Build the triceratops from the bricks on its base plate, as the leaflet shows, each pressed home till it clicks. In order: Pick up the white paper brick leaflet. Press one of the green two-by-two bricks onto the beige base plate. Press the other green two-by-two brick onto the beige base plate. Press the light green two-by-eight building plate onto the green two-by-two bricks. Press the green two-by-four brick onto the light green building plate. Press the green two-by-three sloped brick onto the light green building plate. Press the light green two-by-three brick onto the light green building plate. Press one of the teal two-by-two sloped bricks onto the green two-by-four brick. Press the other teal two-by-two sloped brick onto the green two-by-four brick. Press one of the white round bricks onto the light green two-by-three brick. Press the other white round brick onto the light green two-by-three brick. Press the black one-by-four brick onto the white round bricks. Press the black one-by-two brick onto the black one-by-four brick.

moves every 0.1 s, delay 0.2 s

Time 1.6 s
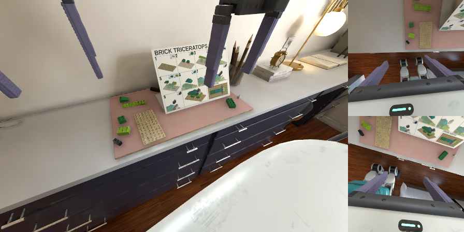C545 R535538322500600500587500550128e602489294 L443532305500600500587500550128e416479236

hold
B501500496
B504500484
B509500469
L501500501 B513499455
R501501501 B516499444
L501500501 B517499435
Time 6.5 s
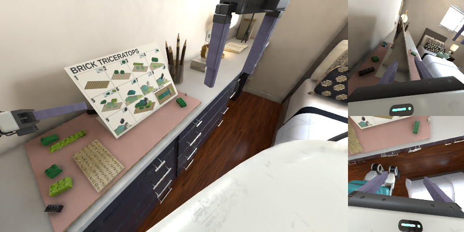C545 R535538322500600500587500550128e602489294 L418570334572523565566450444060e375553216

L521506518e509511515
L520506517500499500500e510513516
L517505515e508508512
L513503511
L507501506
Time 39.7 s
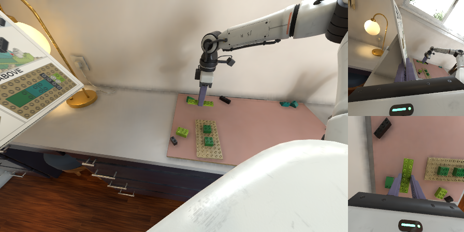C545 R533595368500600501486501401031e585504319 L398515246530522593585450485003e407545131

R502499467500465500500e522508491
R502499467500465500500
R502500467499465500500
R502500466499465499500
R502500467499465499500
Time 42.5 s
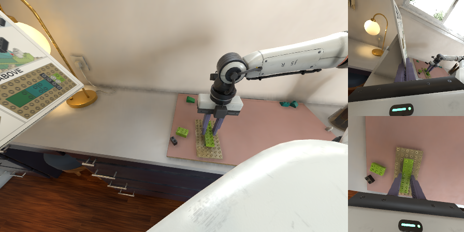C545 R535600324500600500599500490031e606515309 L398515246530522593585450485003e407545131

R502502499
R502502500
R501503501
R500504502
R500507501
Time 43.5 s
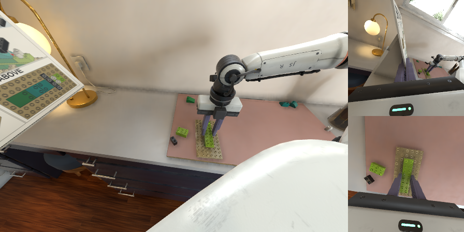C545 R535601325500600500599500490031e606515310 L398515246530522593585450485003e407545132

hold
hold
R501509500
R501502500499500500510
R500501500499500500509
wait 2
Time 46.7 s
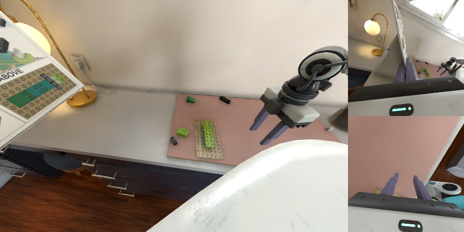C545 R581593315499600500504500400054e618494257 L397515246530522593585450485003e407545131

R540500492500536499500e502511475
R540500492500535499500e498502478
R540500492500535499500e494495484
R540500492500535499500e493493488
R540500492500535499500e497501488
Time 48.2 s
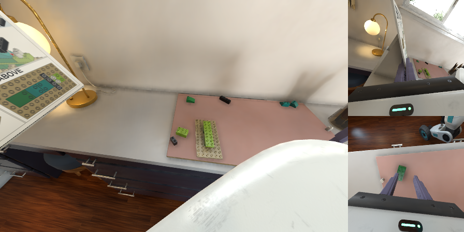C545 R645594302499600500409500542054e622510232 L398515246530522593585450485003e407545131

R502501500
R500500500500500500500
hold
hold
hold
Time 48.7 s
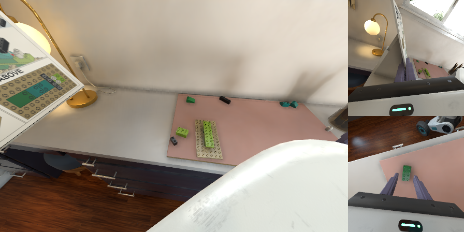C545 R649595301500600500414500552054e622511233 L398515246530522593585450485003e407545131

R499512499
R498524499
R498525499
R499520500500500500460
R500511500500499499460
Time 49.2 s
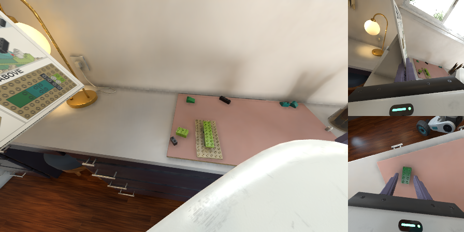C545 R649602300500600500415500552054e623512233 L397515246530522593585450485003e407545131

R500504500500499500460
R500500499500500500460
R500500500500500500469
hold
R500498500
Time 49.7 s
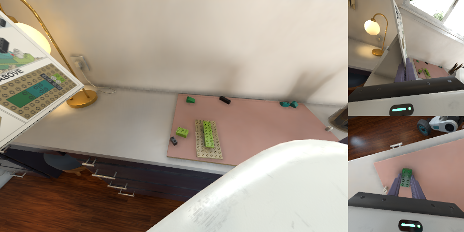C545 R648606300500600500414500551031e624514234 L397515246530522593585450485003e407545131

R500488500
R500477500e496494495
R498472500e495493494
R494472501e496495494
R477481504500498500500e501511492
R460491508500496500500e503517492
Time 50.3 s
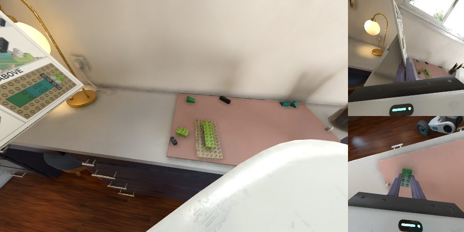C545 R648599300500600500414500551031e622511232 L398515246530522593585450485003e407545131

R450497511500494500500e502507499
R445499511500493501500e502499506
R443500512500494501500e503497511
R442501512500494501500e504496517
R441501512500493501500e506498523
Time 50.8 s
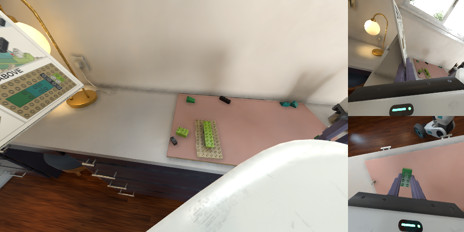C545 R627592305501600500410501544031e623514230 L398515246530522593585450485003e407545131

R442500512500493502500e508502528
R442500512500494502500
R442500512500494501500
R442500511500494501500
R442500512500493501500
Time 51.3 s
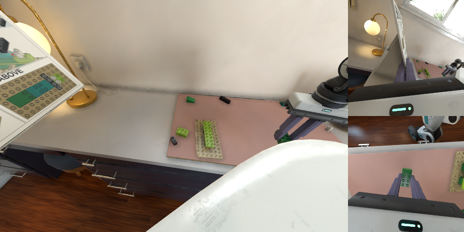C545 R595592312501600500406501533031e626513245 L398515246530522593585450485003e407545131

R443501512500493501500e499522565
R443501512500494501500
R442500512500494501500
R443500512500494501500
R447501511500494501500
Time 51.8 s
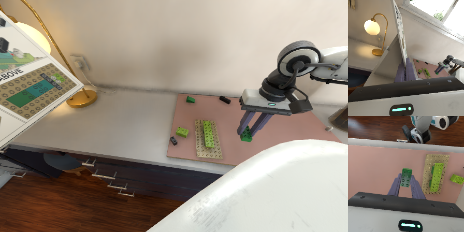C545 R563592318501600500402501521031e626522279 L398515246530522593585450485003e407545131

R453502509500494500500
R467506506500496500500
R481509504
R492507501
hold
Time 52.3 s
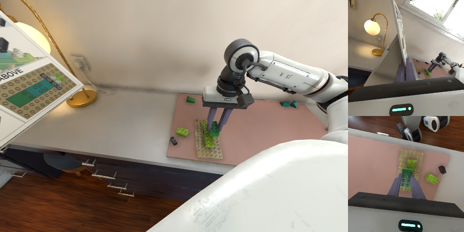C545 R537593324501600499401501511031e608547311 L398515246530522593585450485003e407545131

hold
hold
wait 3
R500502501500499500500
R500505502
R500506501
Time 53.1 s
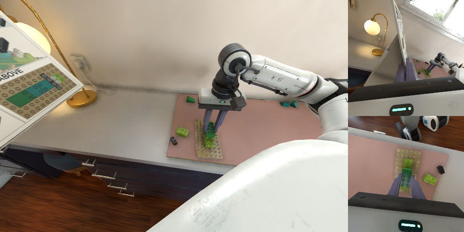C545 R535595324500600500401500511031e606548313 L398515246530522593585450485003e407545131

R500505500
R500503501
hold
hold
R499501499
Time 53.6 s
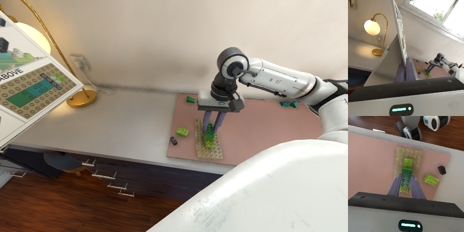C545 R535597325500600499400500510031e606549312 L397515246530522593585450485003e407545131

R500501498
R501502498
hold
R502502501
R502503502
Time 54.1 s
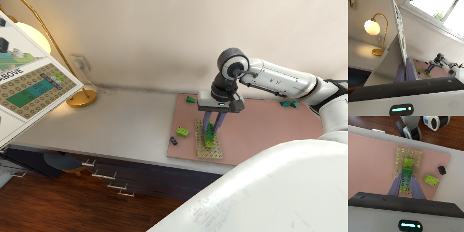C545 R535597325500600500400500510031e607549312 L398515246530522593585450485003e407545131

R501504502
R500507501
R500511500
R500514500
R501515500
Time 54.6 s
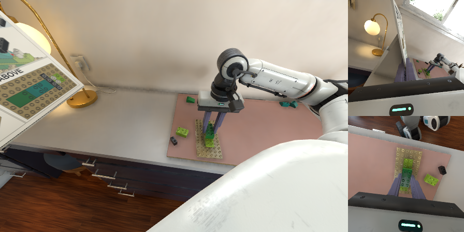C545 R535598325500600500400500510031e607549312 L397515246530522593585450485003e407545132

R501516500
hold
hold
R500508500
R500502500500499500510
R500501500
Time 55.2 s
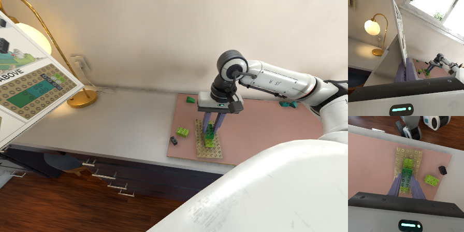C545 R535598325500600500400500510031e607549312 L398515246530522593585450485003e407545132

hold
R501501500500500500500
R501498500
R500488500
R499478502500499500513
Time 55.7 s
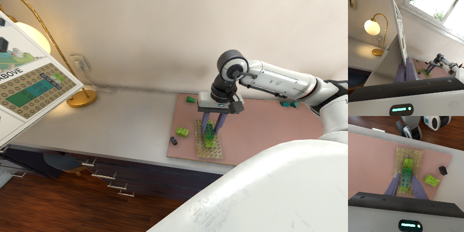C545 R535598325500600500400500509041e607549312 L397515246530522593585450485003e407545131

R497478512500492500500
R495484524500484500500e488496511
R491492539500474500500e486491513
R489497551500465500500e481490516
R488500557500461500500e477495517
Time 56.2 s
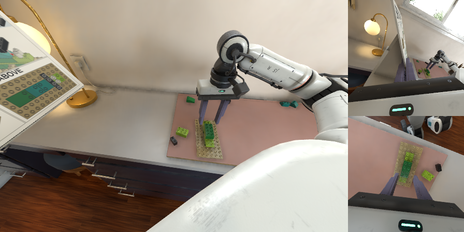C545 R533589332500600500400500492054e603548315 L398515246530522593585450485003e407545131

R488501558501461500500e475493517
R488501557501461500500e472492517
R488500558502461501500
R488501557502462501500
R488502554501463500500
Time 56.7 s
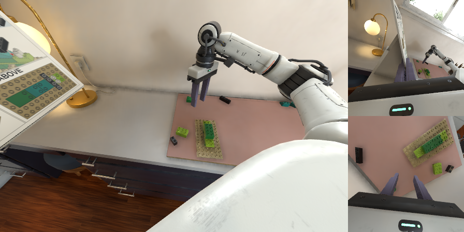C545 R527589363500600498432499427054e589543325 L398515246530522593585450485003e407545131

R490506544502469500500
R493512532502477500500
R497517519502488500500
R498518509
R500512503
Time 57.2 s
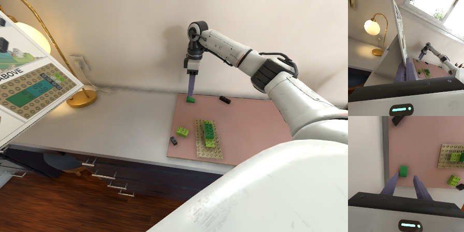C545 R522591385500600499479499402054e571541332 L398515246530522593585450485003e407545131

hold
hold
hold
R499511501
R498522502500502501500
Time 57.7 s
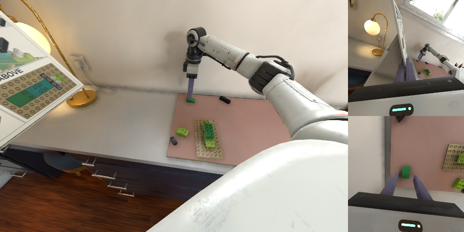C545 R522596388500600500482500402054e570543332 L397515246530522593585450485003e407545131

R498525502
R500520501500500500460
R500511500500500500460
R500504500500500500460
hold
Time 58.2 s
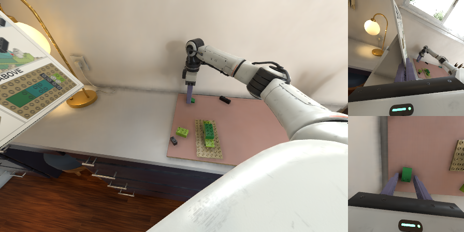C545 R522606388500600500480500402054e570547332 L398515246530522593585450485003e407545131

R500500500500500500460
R500499500500500500490
R500497500500500500490
R500488500500500500490
R500477500
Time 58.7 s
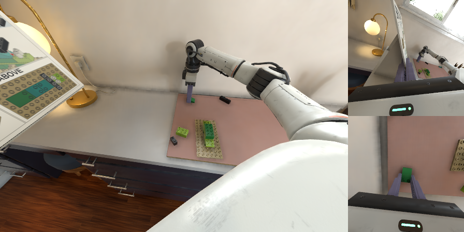C545 R521606388500600500480500402031e570547332 L398515246530522593585450485003e407545131

R500470500
R500469499500499500500
R502472494500496500500
R504477488500490500500
R507487478500479500500
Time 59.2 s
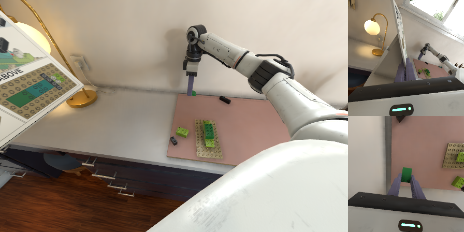C545 R521593388500600500482500402031e570542332 L398515246530522593585450485003e407545131

R509496469499470500500
R511500464499466499500
R511500463499466500500
R511500463499466500500
R511500463499465500500
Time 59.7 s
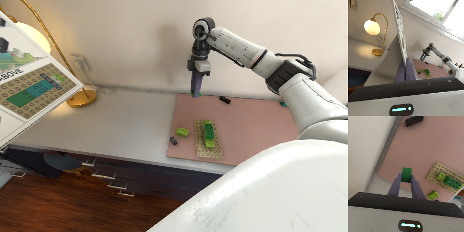C545 R526588373500600501530501405031e581541329 L397515246530522593585450485003e407545131

R511501462498465500500
R510501462498465499500
R510500463499465499500
R510501464499466500500
R510502467499467500500
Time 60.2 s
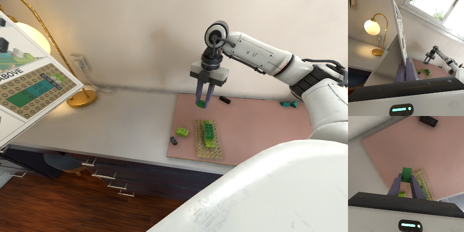C545 R531588353500600501582500443031e595542322 L397515246530522593585450485003e407545131

R508503472499470500500
R505507480499480500500
R503510488499491500500
R502508494
hold
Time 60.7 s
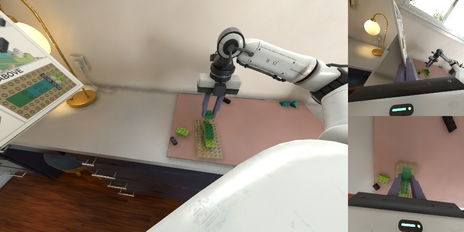C545 R535590338500600501599500490031e604541315 L398515246530522593585450485003e407545131

hold
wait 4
R500501499
R501502497
R501507498
R500512499
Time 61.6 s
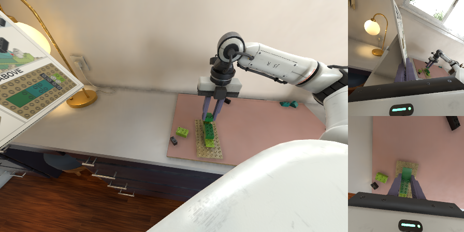C545 R536592337500600500600500491031e605541314 L398515246530522593585450485003e407545131

R500512499
R500508498
R500506498
R500505499
R500503500
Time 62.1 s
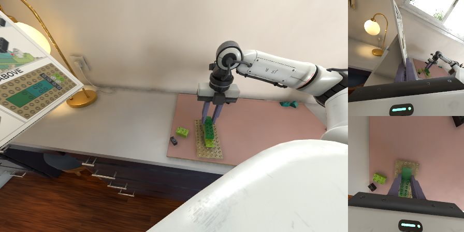C545 R536596336500600500600500491031e606542313 L397515246530522593585450485003e407545131

R499501500
R500501500
R501501499
R502501500
hold
R501501502
